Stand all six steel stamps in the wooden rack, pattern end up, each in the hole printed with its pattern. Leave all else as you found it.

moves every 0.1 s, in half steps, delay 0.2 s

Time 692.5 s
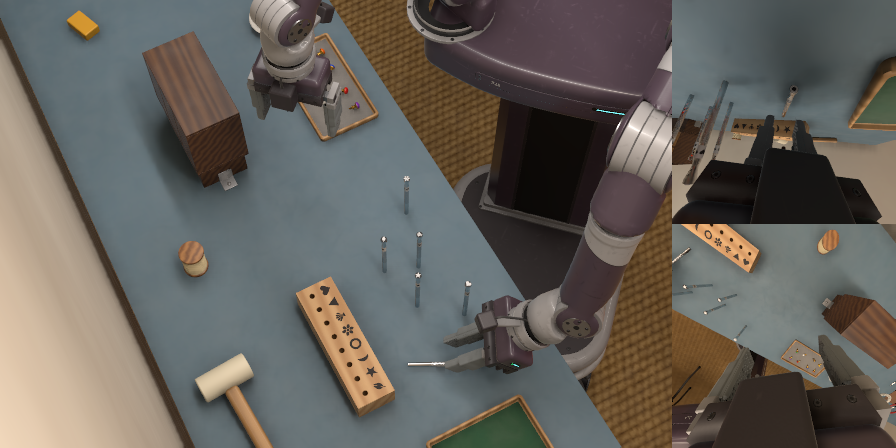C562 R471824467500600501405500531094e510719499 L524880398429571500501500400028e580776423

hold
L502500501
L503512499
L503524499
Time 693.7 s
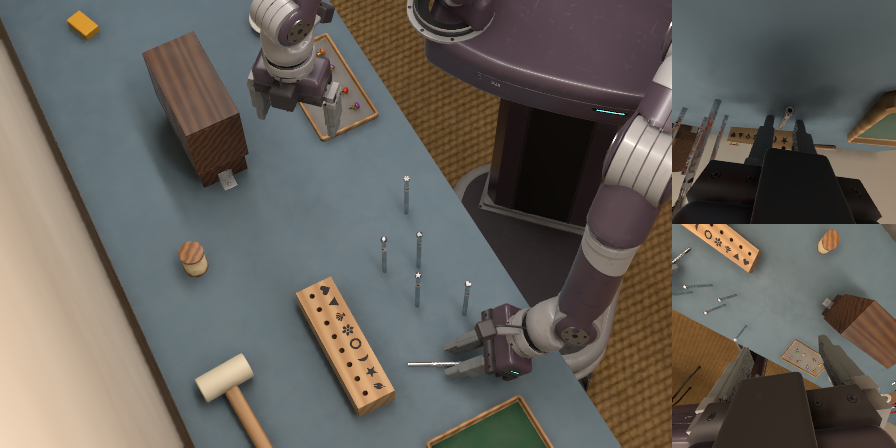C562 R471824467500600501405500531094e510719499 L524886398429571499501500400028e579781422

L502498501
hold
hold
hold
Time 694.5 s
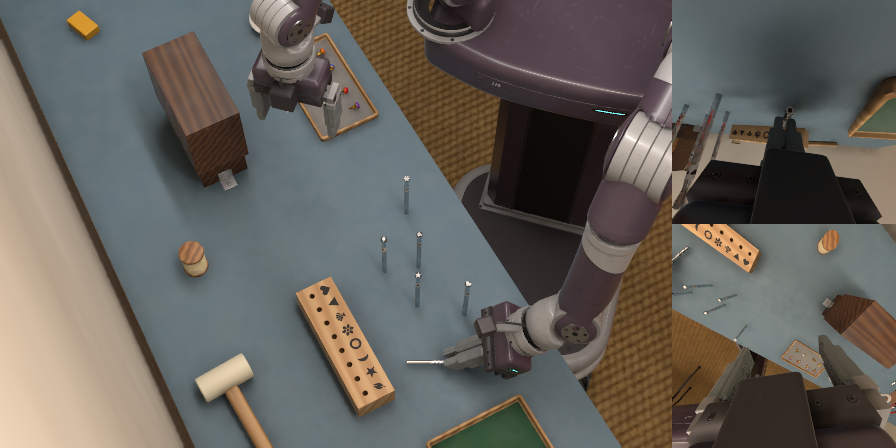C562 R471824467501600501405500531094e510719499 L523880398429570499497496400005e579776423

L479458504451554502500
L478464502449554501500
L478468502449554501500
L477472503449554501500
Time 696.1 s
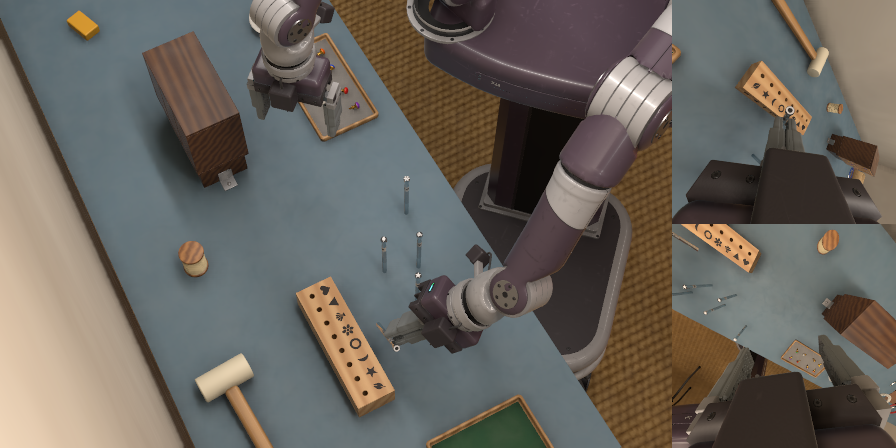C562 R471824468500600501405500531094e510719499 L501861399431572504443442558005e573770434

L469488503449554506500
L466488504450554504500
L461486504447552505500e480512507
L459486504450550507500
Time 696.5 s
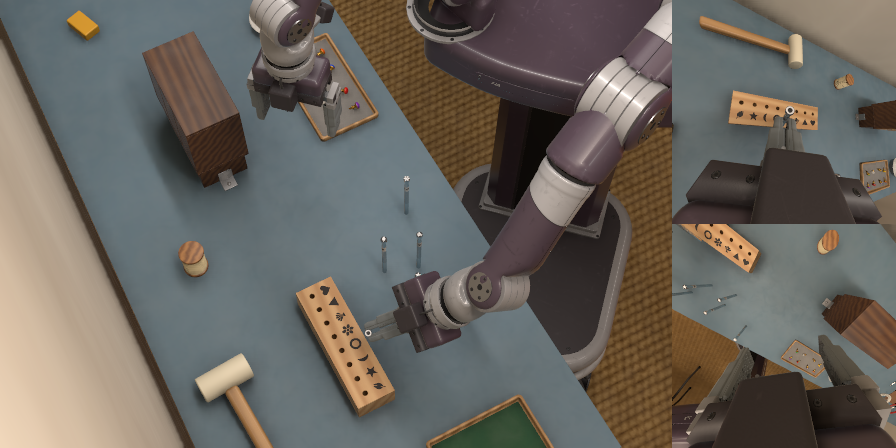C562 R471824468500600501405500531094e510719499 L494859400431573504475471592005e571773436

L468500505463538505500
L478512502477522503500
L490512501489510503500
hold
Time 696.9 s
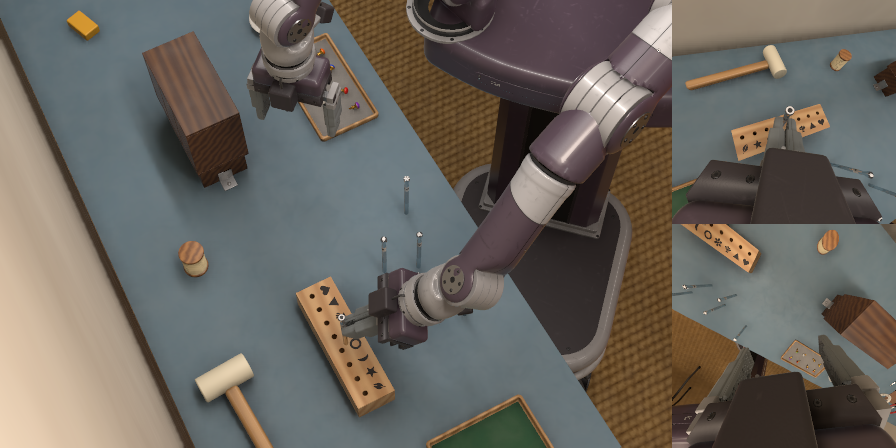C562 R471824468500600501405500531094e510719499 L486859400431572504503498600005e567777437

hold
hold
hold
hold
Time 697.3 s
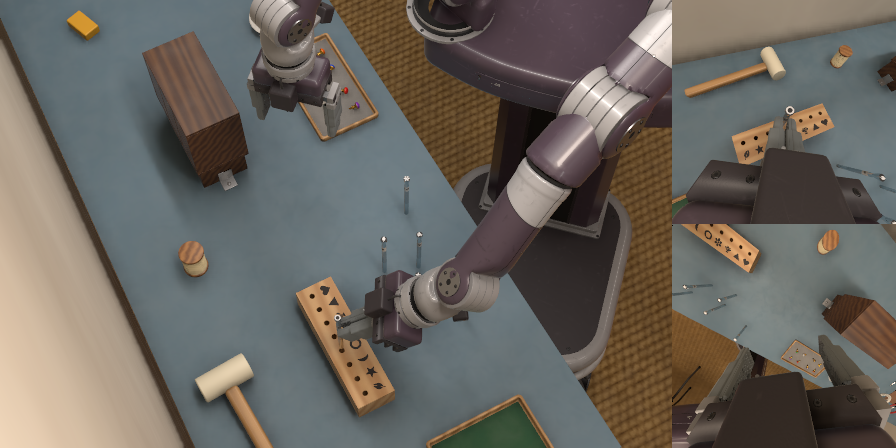C562 R471824468500600501405500531094e510719499 L486860400430571504504499600005e567778437

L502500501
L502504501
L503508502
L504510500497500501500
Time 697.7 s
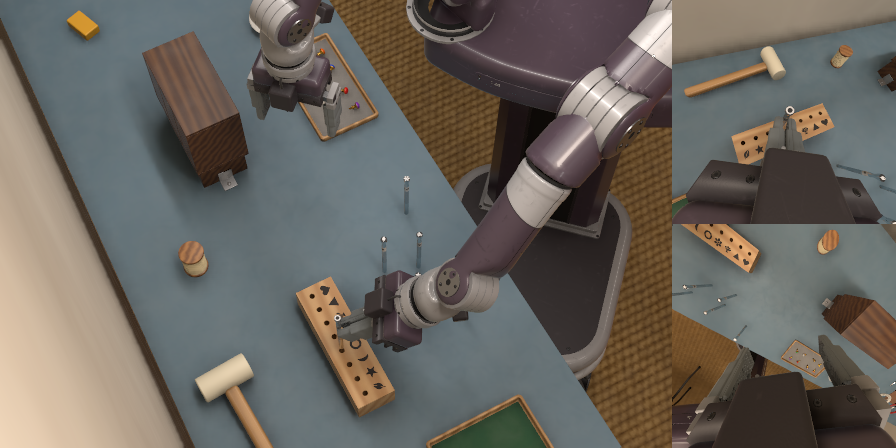C562 R471824467501600501405500531094e510719499 L486860400430572504504499600005e567778437

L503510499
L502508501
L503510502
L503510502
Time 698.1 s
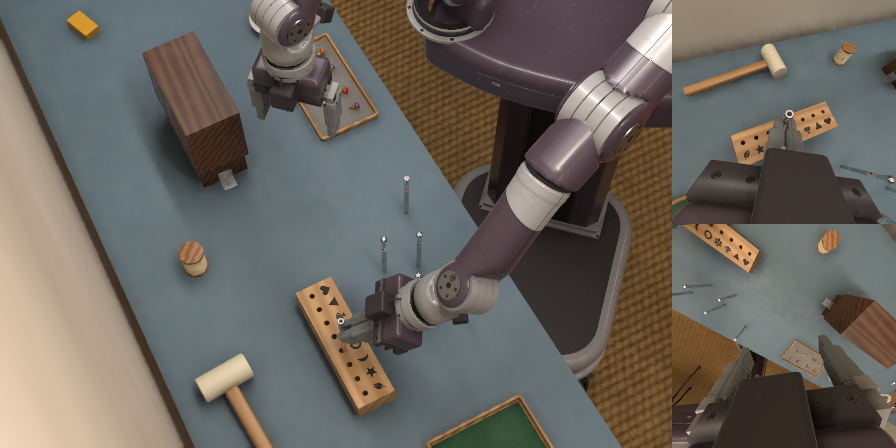C562 R471824467501600501405500531094e510719499 L486863400430571503504500600005e567780437

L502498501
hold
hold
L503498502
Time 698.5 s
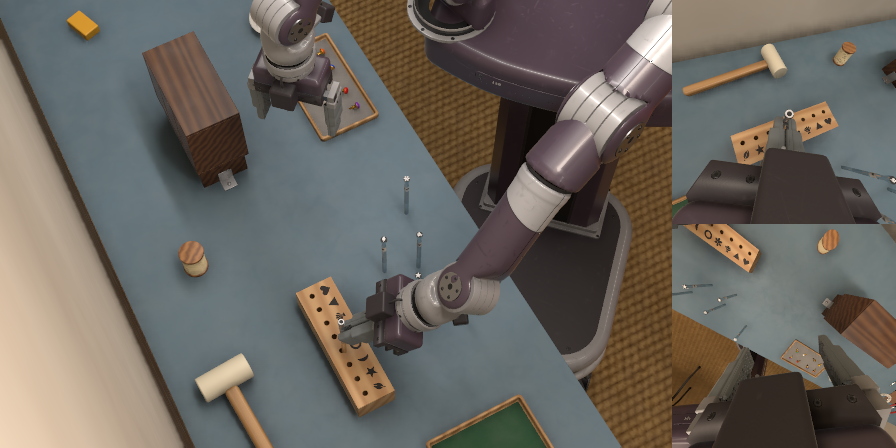C562 R471824467501600501405500531094e510719499 L486863400430571503504500600005e567780437

hold
hold
hold
L503496502
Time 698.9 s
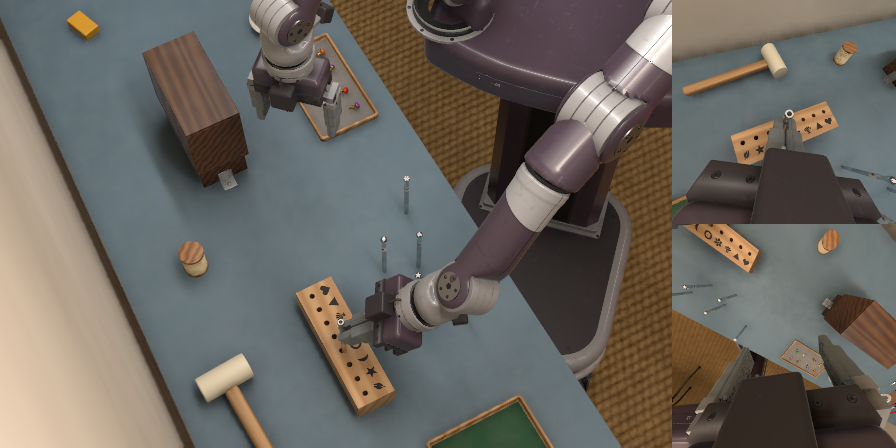C562 R471824468500600501405500531094e510719499 L486863400430571503504500600005e567780437

L503494504
L501494503502500501500
L498496503
L496500503
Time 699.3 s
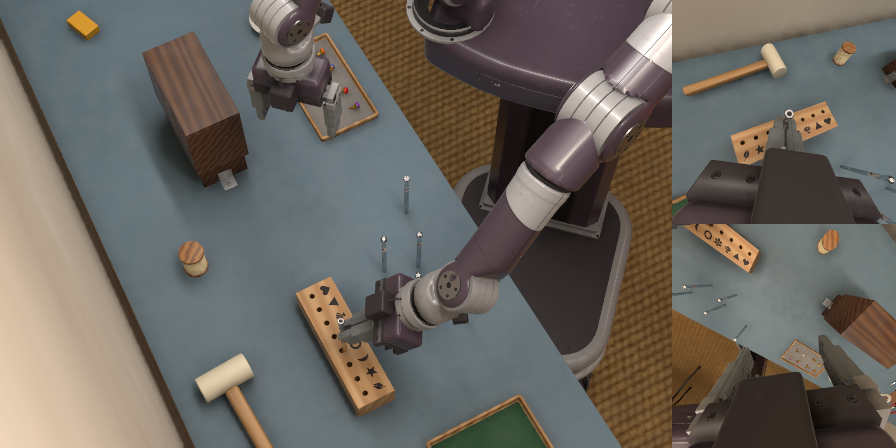C562 R471824467501600501405500531094e510719499 L486862400430571503504500600005e567780437

L499504502
L502508501
L503510502
L503514502
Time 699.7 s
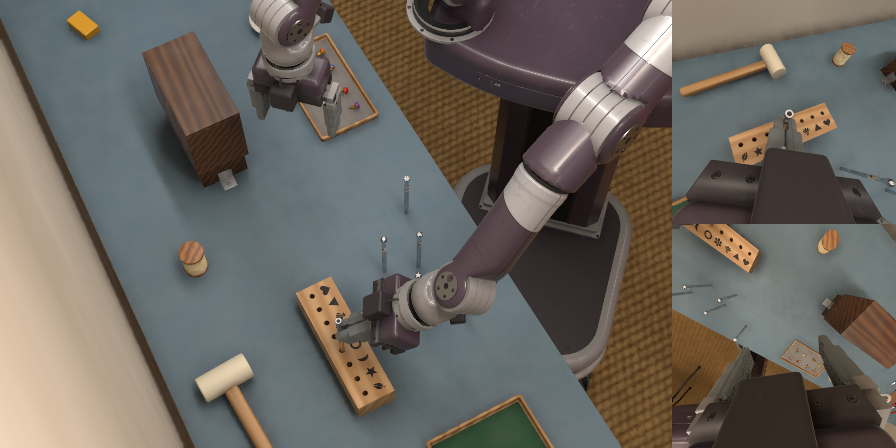C562 R471824468500600501405500531094e510719499 L485863400430571503504500600005e567781437

L503510502
L503508502
L503510502
L503510502
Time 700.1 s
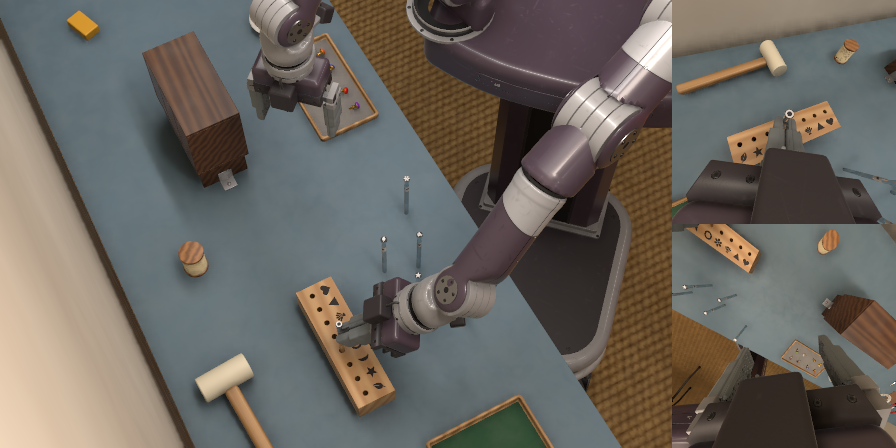C562 R471824467501600501405500531094e510719499 L485866400430571503504499600005e566783437

L502510501
L502508501
L502508501
L503510502500500500510
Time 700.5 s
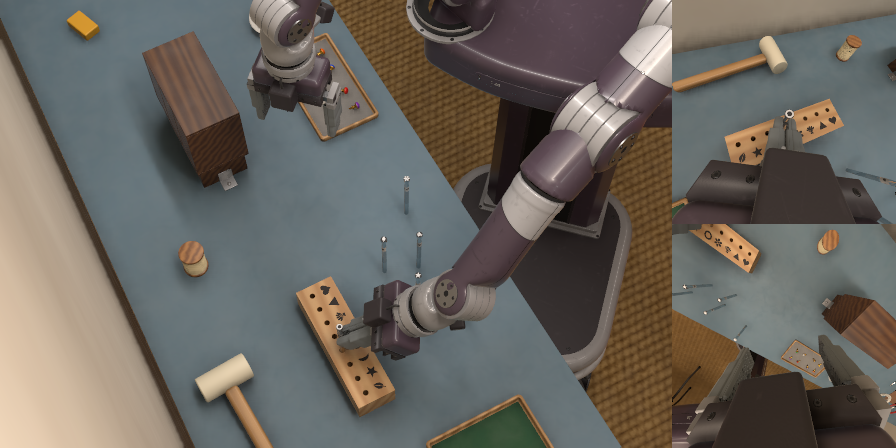C562 R471824467501600501405500531094e510719499 L485869400430571503504499600005e566786436

L503506502500500500507
hold
hold
hold
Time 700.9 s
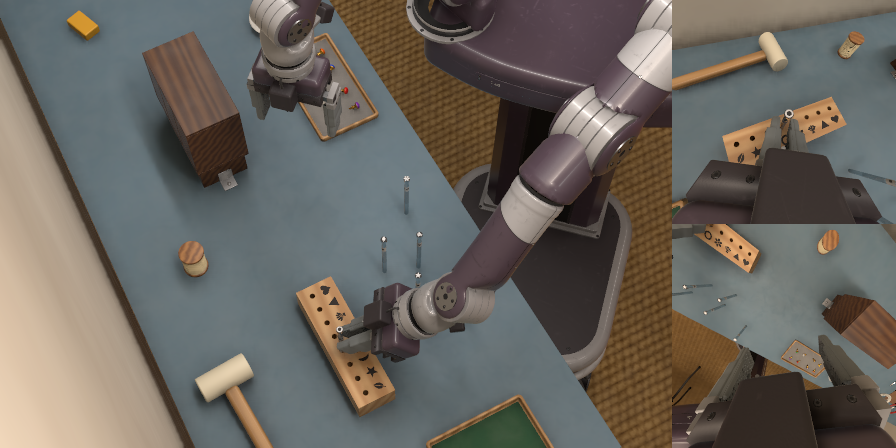C562 R471824467501600501405500531094e510719499 L485870400430571504504499600012e566787436

hold
L523486504499502502500
L543472510500504500500
L555448521499510497500
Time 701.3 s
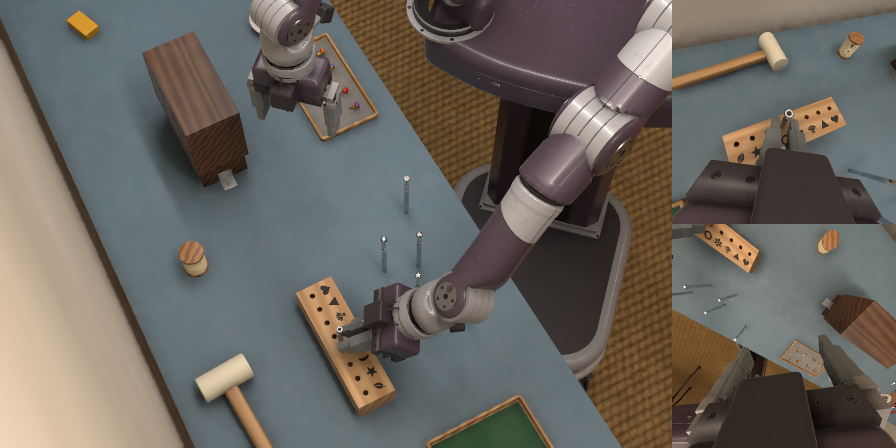C562 R471824467501600501405500531094e510719499 L487870401430571504505500600012e567786436

L559432538498516495515
L564428554498524492500
L568436568499530490500
L573456578497536489500
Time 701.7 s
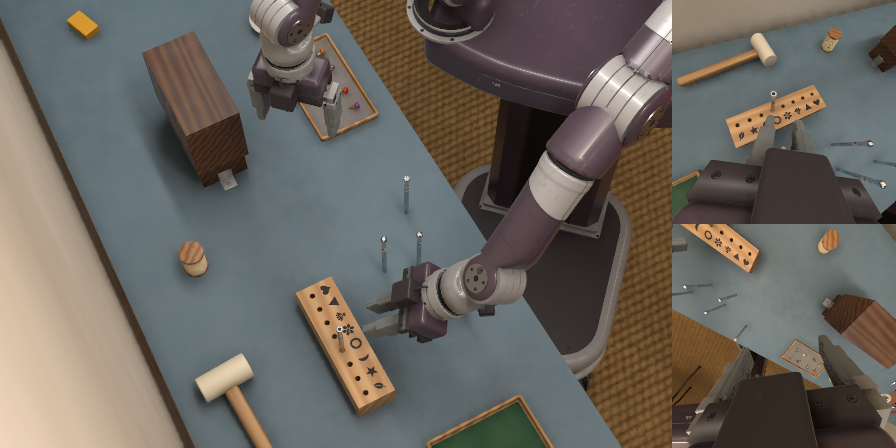C562 R471824468501600501405500531094e510719499 L498857408433573509515501599027e575770440

L579478583497538489500
L581500584498536487500
L579520581500534488500
L557550562499530490500
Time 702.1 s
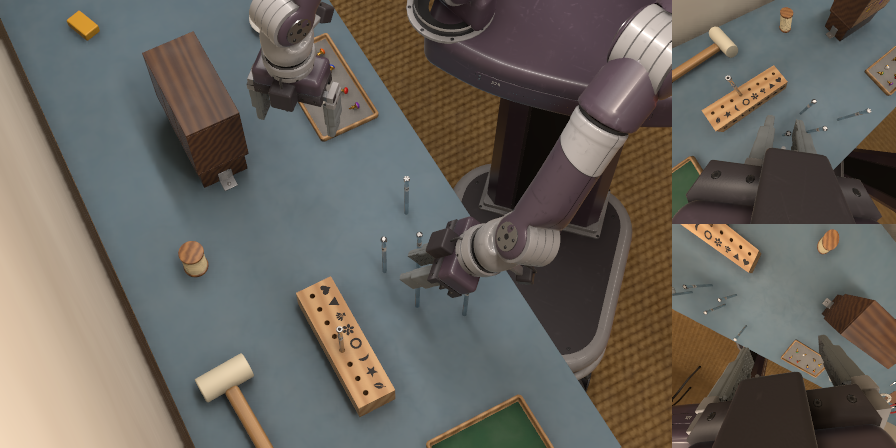C562 R471824467501600501405500531094e510719499 L514852424442578522538502592027e582759447

L534572542499524493500
L510570526500514496500
L496554519499508497500
L496530511
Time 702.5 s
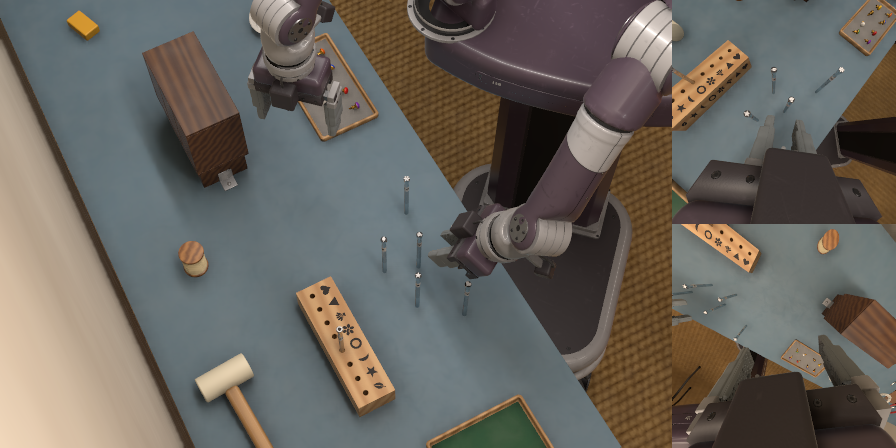C562 R471824468500600501405500531094e510719499 L521865434451581531553500585027e581764447

L500508504500500500500
hold
hold
L488506509
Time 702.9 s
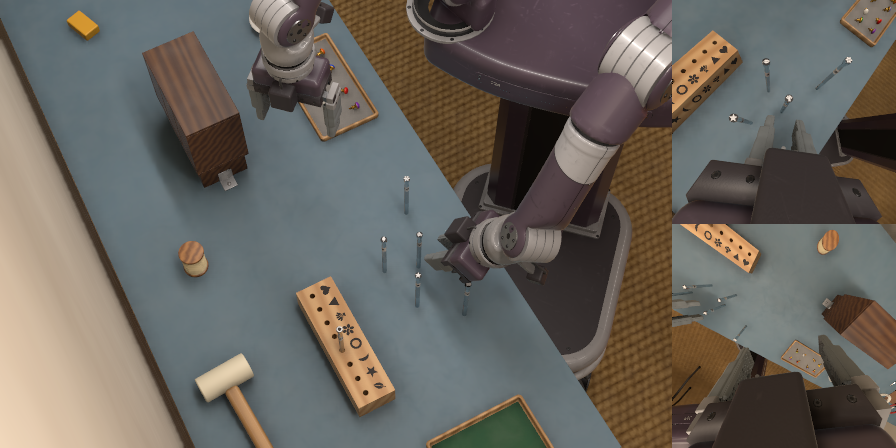C562 R471824468500600501405500531094e510719499 L520869435452582532554499584027e579767447

L477514517
L473516519
L480512516
L487508511
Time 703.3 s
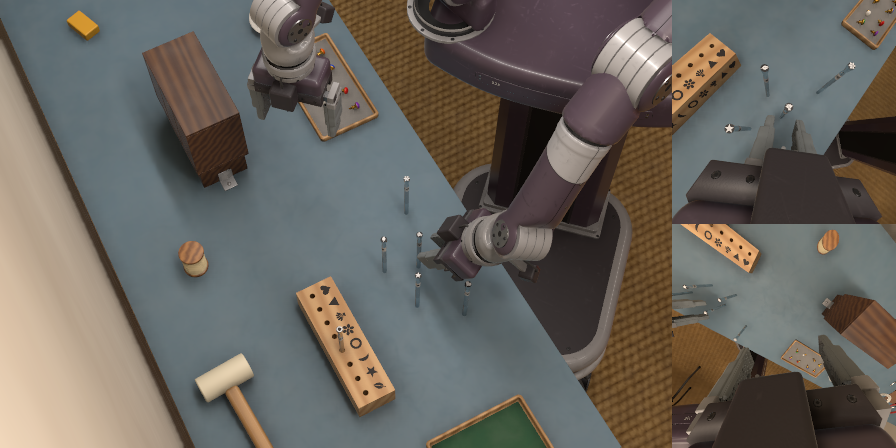C562 R471824467500600501405500531094e510719499 L516871438452582532554499584027e576770448

L494502506
hold
hold
L502498501500500500472
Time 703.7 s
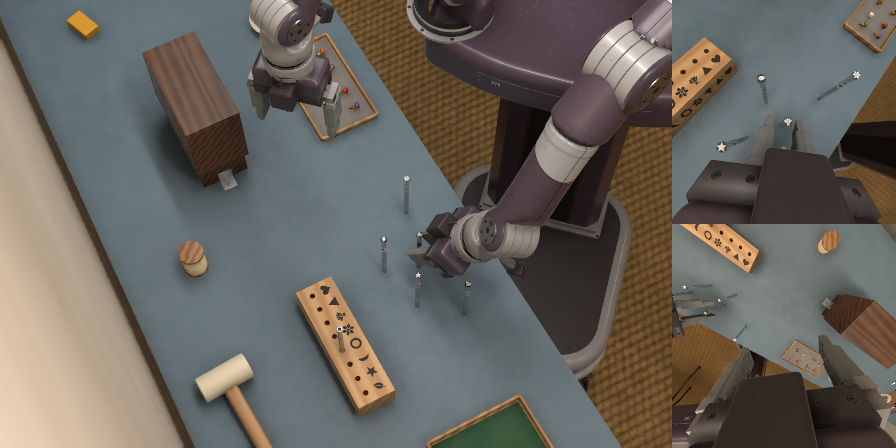C562 R471824467500600501405500531094e510719499 L514872439452582532554499584027e575771448

hold
hold
hold
hold
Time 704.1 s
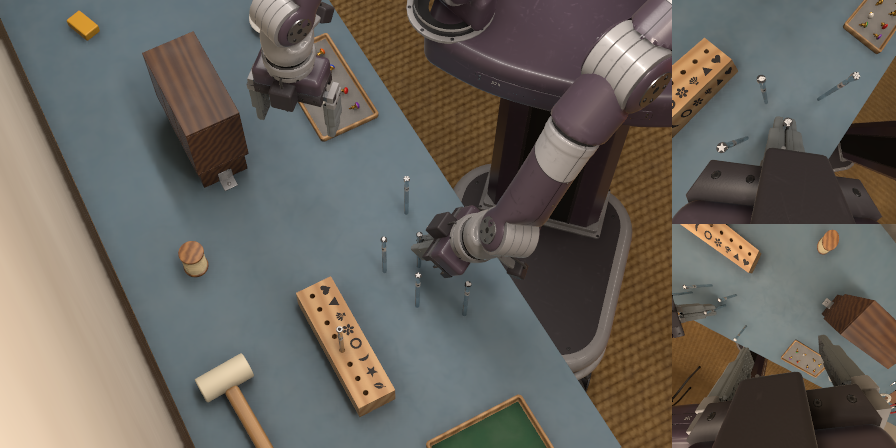C562 R471824467501600501405500531094e510719499 L514872439452582532554499584005e575771448

hold
hold
hold
L503498502
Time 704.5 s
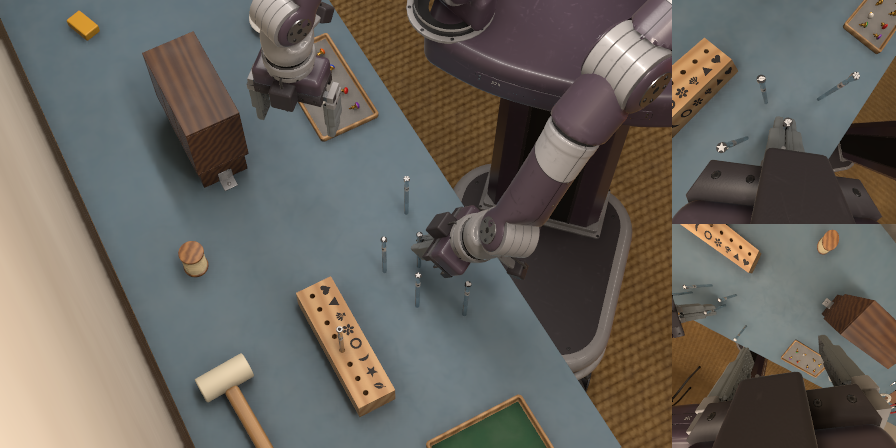C562 R471824468501600501405500531094e510719499 L514872439452582532554499584005e575771448

hold
hold
hold
L497472496
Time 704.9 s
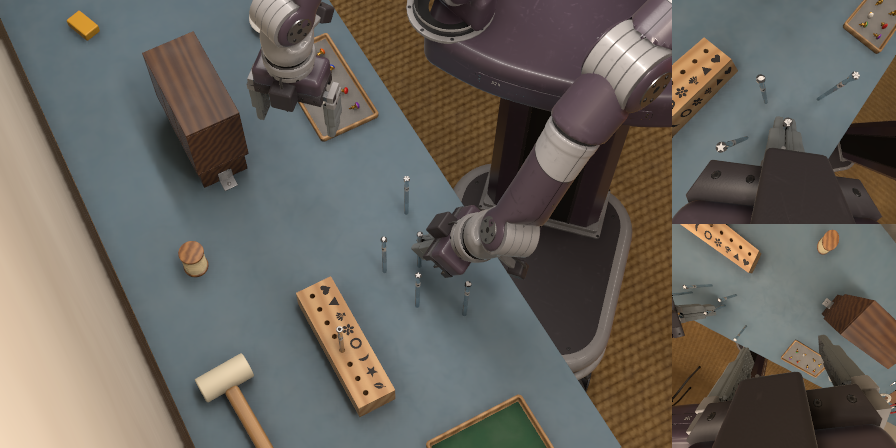C562 R471824467501600501405500531094e510719499 L514872439452582532554499584005e575771448

L486444488500496500500
L464432471500490500500
L440440455500484500500
L425456442500478500500
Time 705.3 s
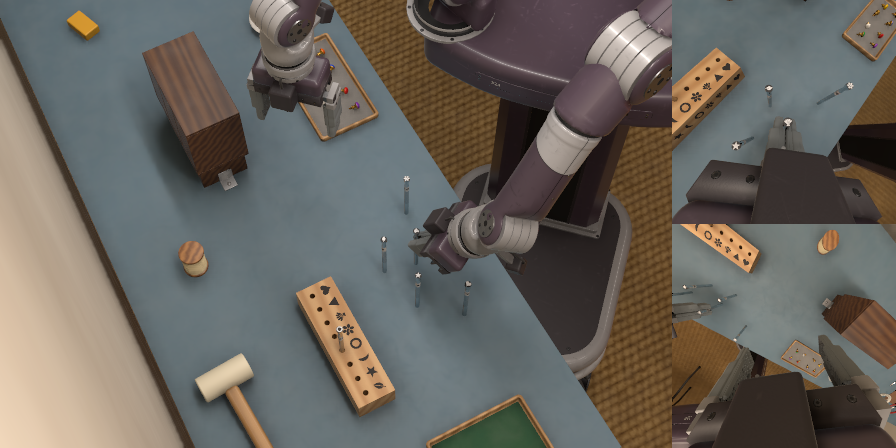C562 R471824468500600501405500531094e510719499 L510864436451582530551499586005e575765449

L418472438499472502500
L414482436499470502500
L416488437497472501500
L427490443497478501500
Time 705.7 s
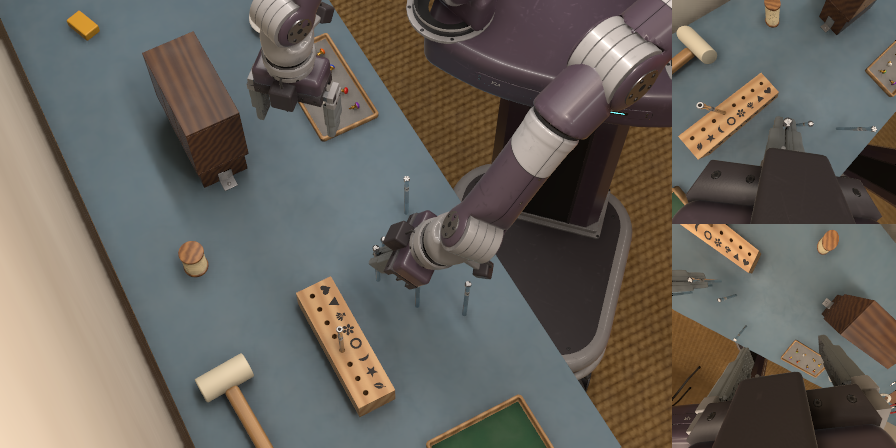C562 R471824467500600501405500531094e510719499 L493857423447582521535499594005e567767445

L438494451498482503500
L459506468
L478518481499494502500
L491514492
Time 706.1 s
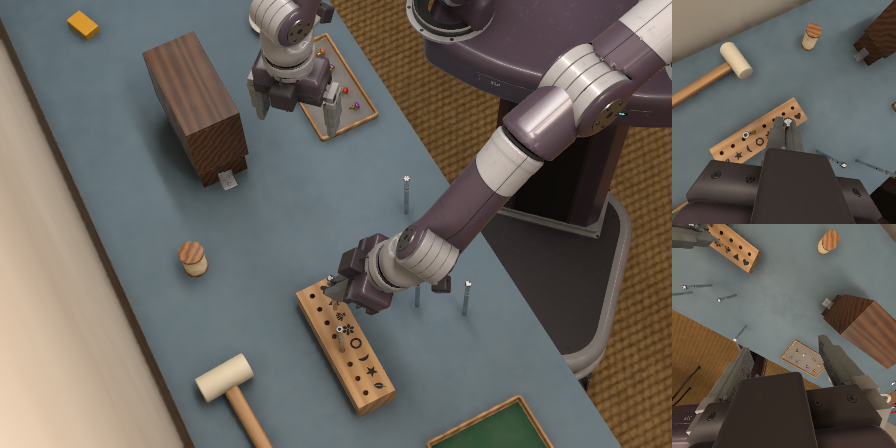C562 R471824467500600501405500531094e511719499 L480857413445582514523499597005e560775441

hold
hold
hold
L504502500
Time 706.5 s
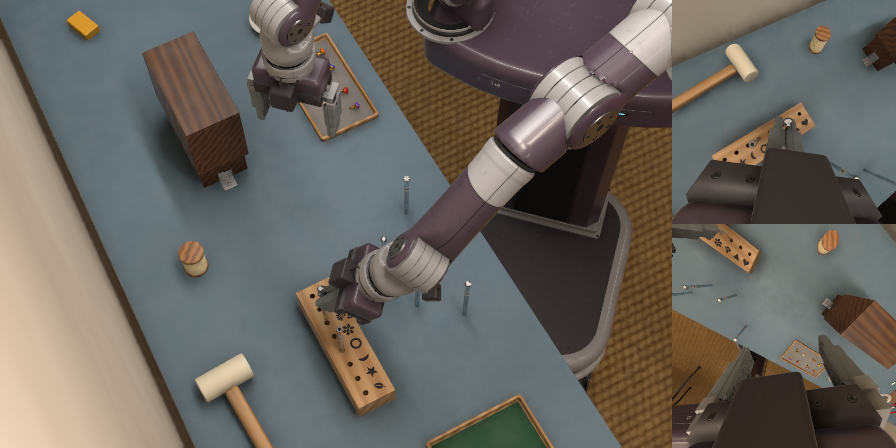C562 R471824468500600501405500531094e510719499 L479859411444582513522499598005e559778440

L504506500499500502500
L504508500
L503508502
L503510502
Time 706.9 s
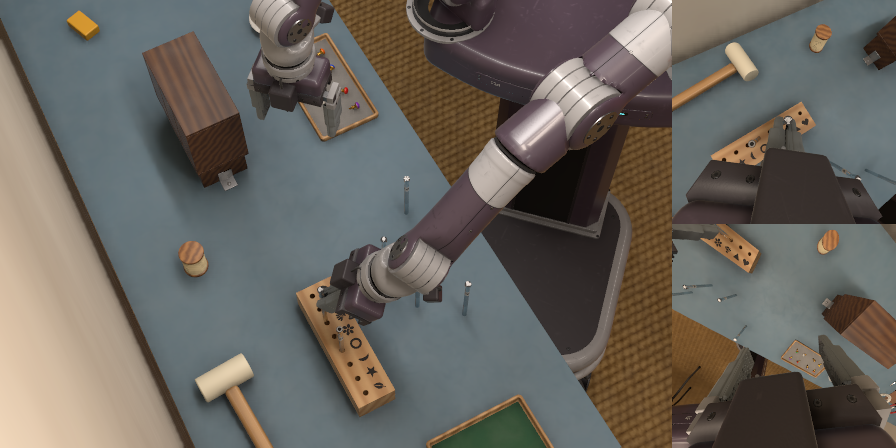C562 R471824467501600501405500531094e510719499 L479860411444582513522500598005e560778440

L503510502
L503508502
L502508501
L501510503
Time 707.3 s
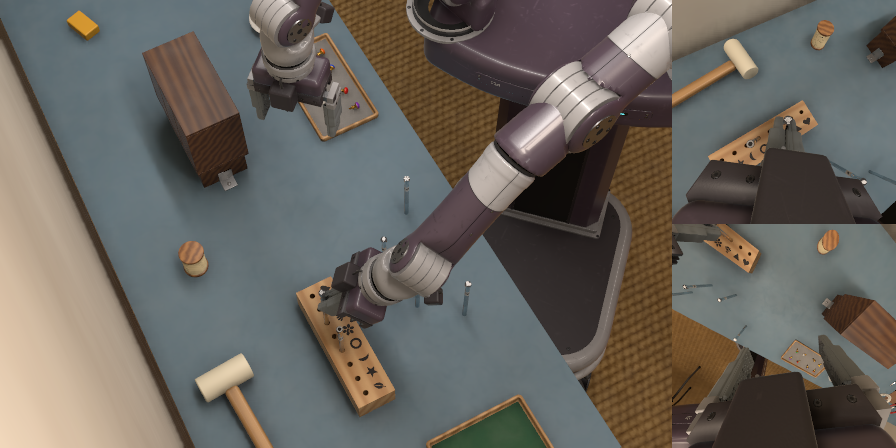C562 R471824467501600501405500531094e510719499 L479863411444582512522500598005e559780440

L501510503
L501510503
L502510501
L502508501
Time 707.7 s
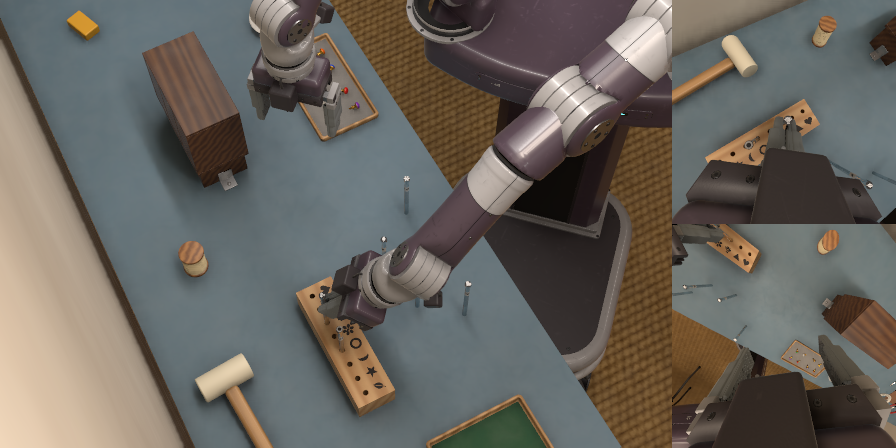C562 R471824467501600501405500531094e510719499 L479866411444582512522500598005e559782440

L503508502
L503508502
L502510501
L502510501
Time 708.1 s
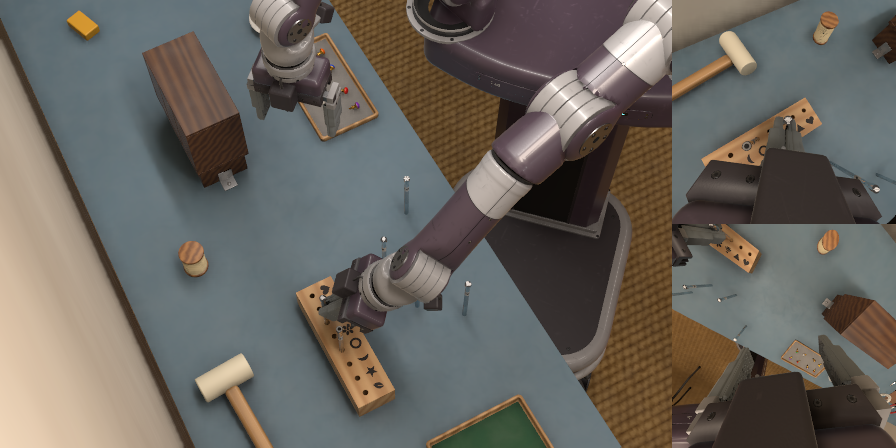C562 R471824467501600501405500531094e510719499 L479868411444582512522500598005e559784440

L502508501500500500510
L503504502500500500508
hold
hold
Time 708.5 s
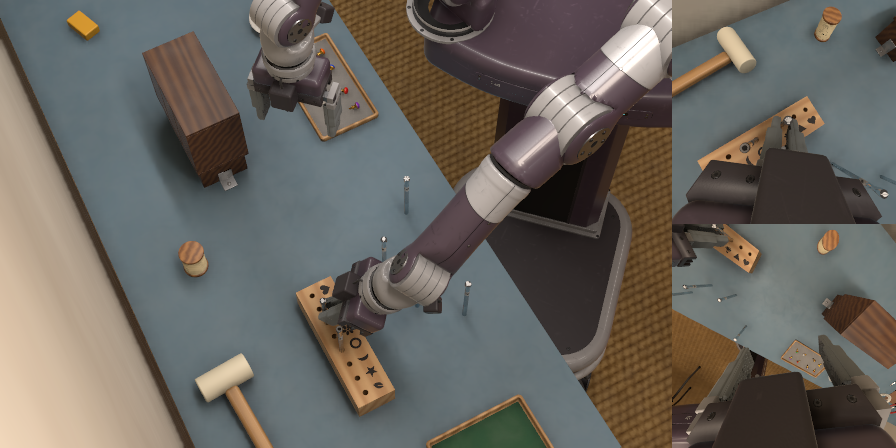C562 R471824467501600501405500531094e510719499 L479870411444582513522500598015e559786440

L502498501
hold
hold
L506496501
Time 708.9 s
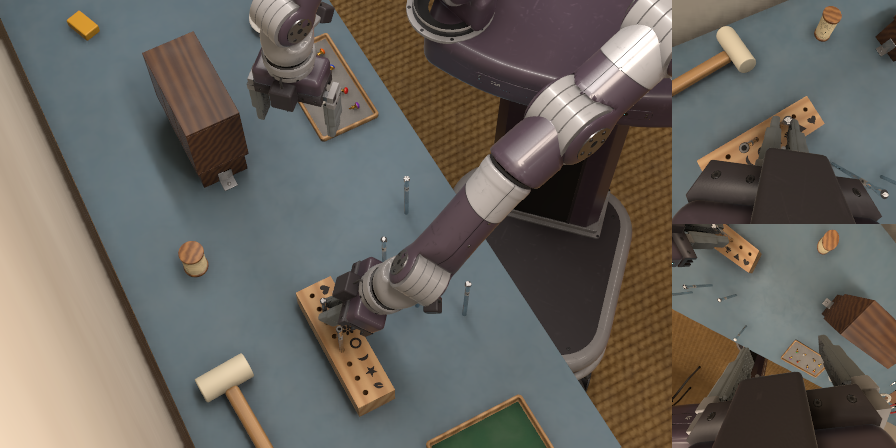C562 R471824467501600501405500531094e510719499 L479870411444582513522500598013e559786440

L521486500
L536472497497498496500
L539450504488496489500
L532440509480494482500
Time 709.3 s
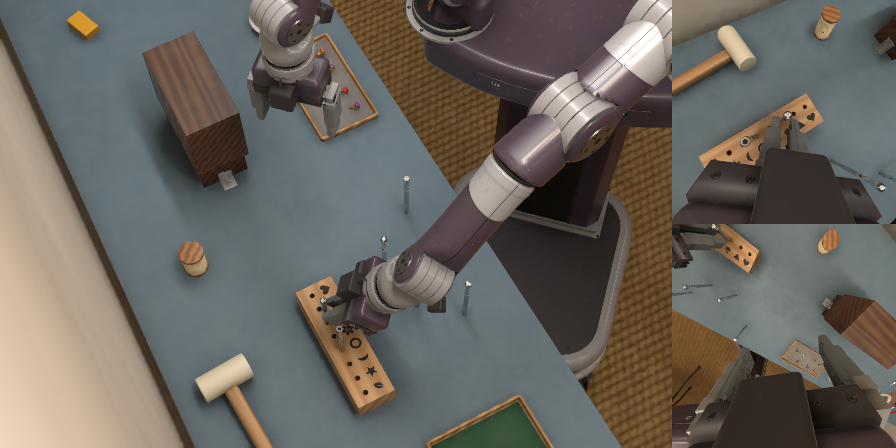C562 R471824467501600501405500531094e510719499 L482867411444582512521501598013e561781440

Re498502499 L518456508485496485500e490426517
Re500504500 L507482504e482454499
Re500504500 L503498502499500497500e483472490
hold
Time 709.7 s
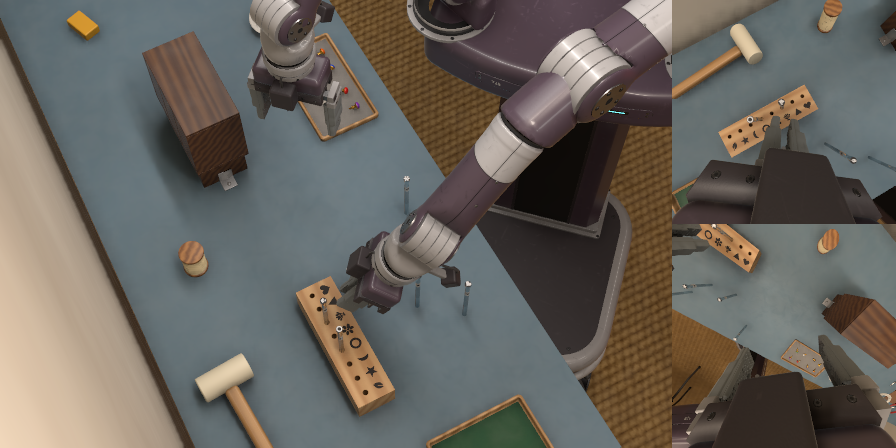C562 R471824468501600501405500531094e510719499 L486859412452587502519508598013e560767443

hold
L503496502
hold
hold
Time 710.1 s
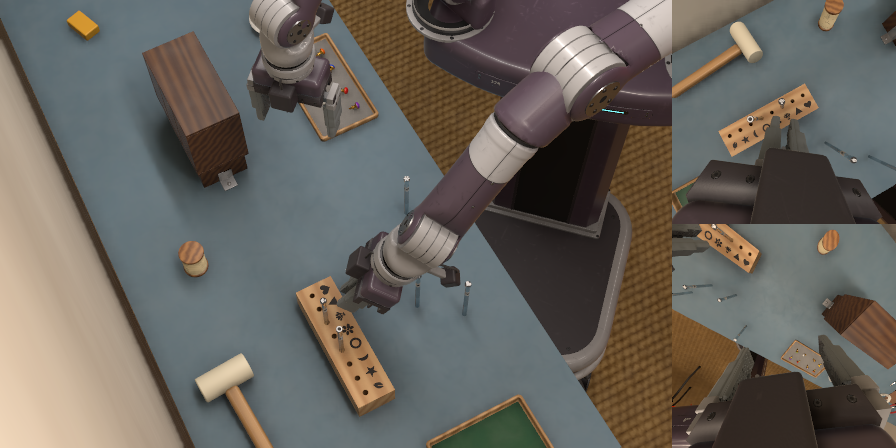C562 R471824467501600501405500531094e511720499 L486859412452588502519508598013e559765442

hold
hold
hold
L506492506495500497515
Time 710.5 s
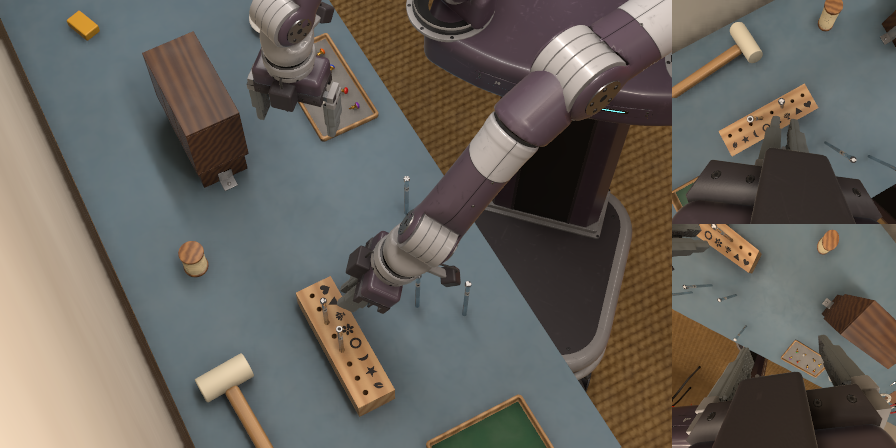C562 R471824467501600501405500531094e511720499 L486859412452588502519508598013e559765442

L518474521483500490500
L530458537471500486500
L535462547468502487500
L534476549473504492500
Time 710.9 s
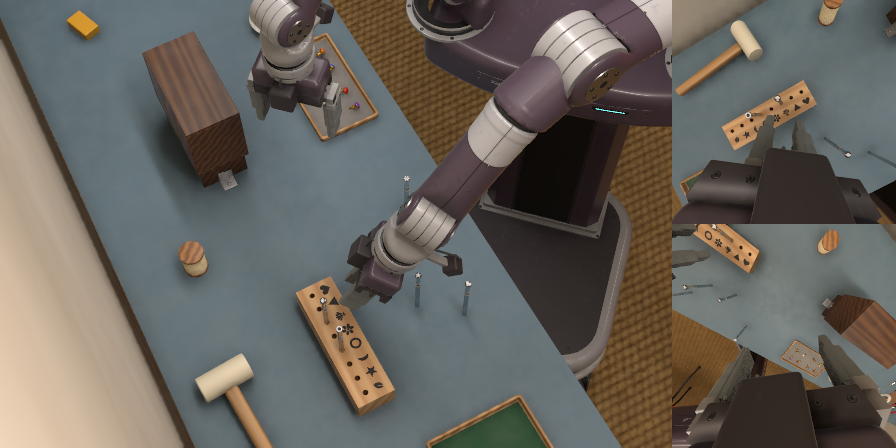C562 R471824467501600501405500531094e511720499 L489855416457590492519517597028e559757448

L528488541482506499500
L525494525488506505500
L522496519492506507500
L518496526494508506500
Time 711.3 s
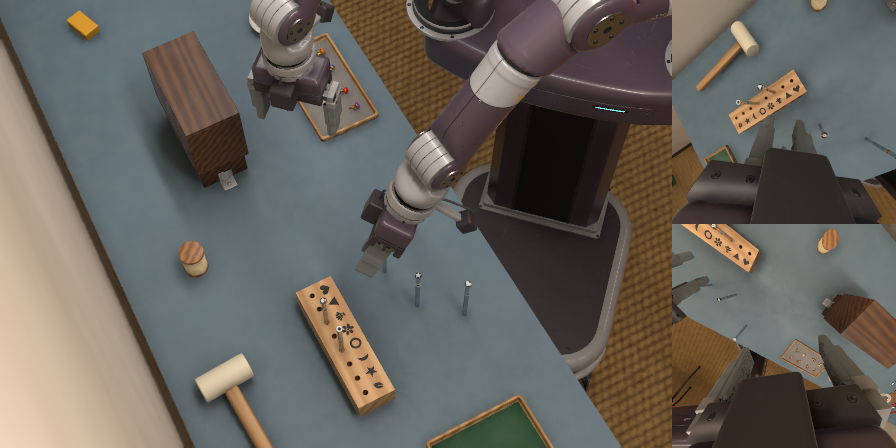C562 R471824468501600501405500531094e511720499 L495852424458588480523531592028e561748456

L517498530493508508500
L528500541492510514500
L540500552490516522500
L545502562497518526500
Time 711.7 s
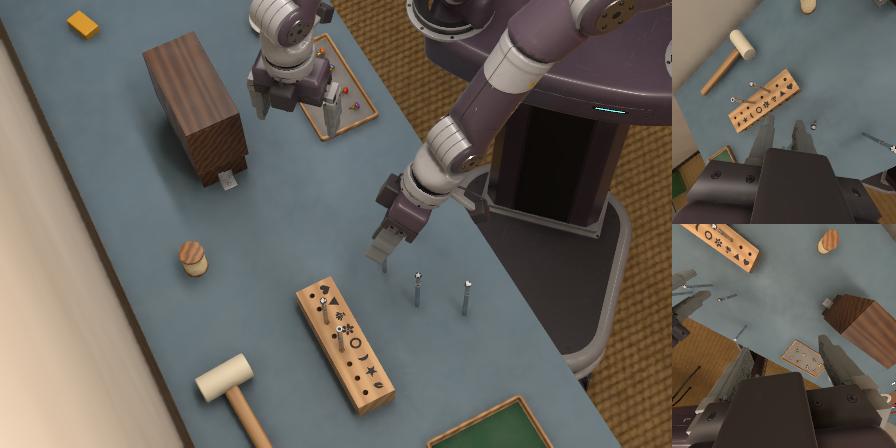C562 R471824468501600501405500531094e511720499 L499851430451584478526538589028e564746460

L548508566509516528500
L543516563522514526500
L538520558532512525500
L538528555538508521500
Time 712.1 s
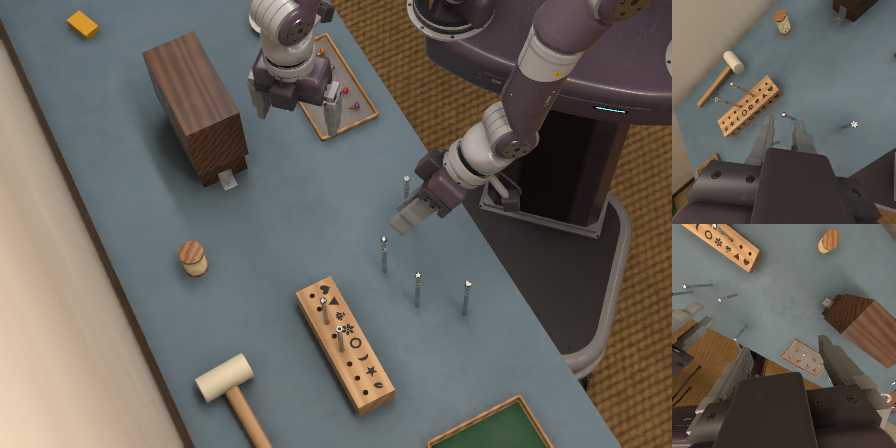C562 R471824468501600501405500531094e511720499 L508853443433573488528540587028e568746461

L535534552545506518500
L532542550547506515500
L528546548548504513500
L519546540537504507500
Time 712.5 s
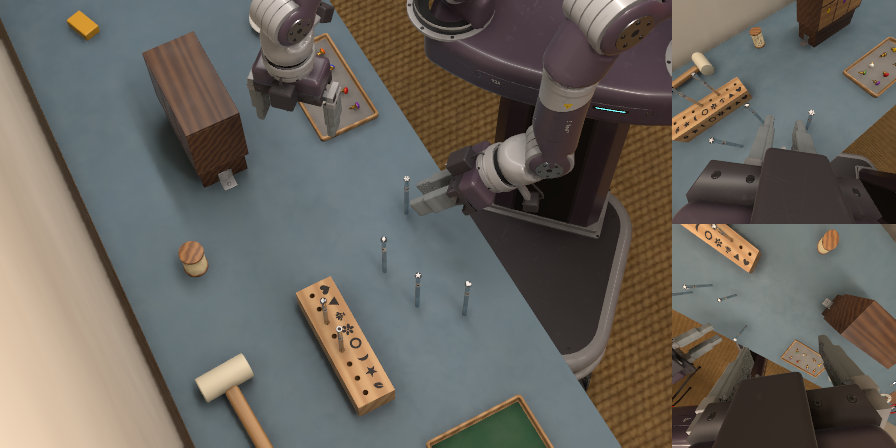C562 R471824468500600501405500531094e511720499 L514860455424564512529517594028e567755453

L507542529523504504500
L500526516
L501510507
hold
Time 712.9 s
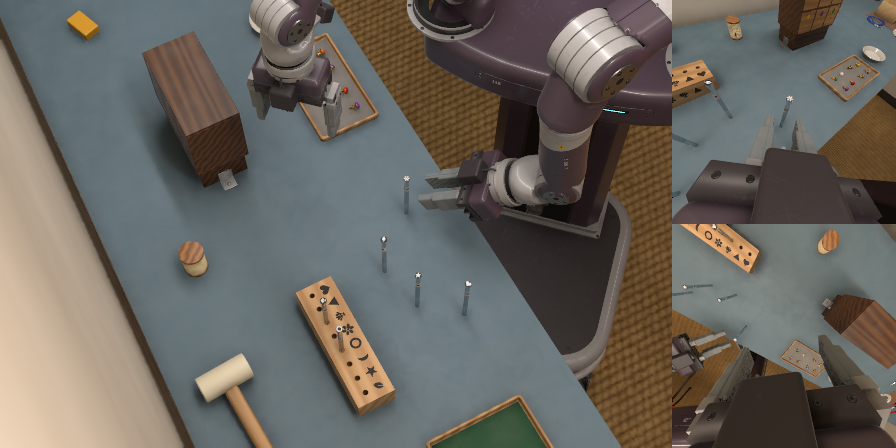C562 R471824467500600501405500531094e511720499 L516868461422557525530500595028e564766448

hold
hold
hold
hold
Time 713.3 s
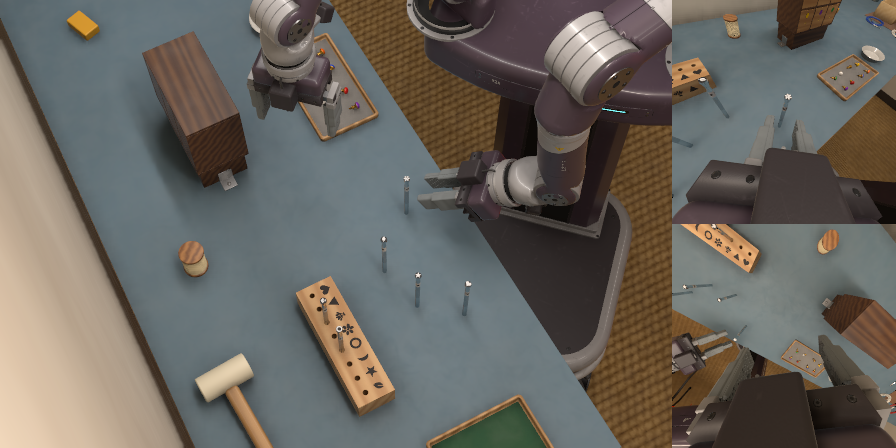C562 R471824468501600501405500531094e511720499 L516869462422557525530500595028e563767448

L501500498
hold
hold
hold
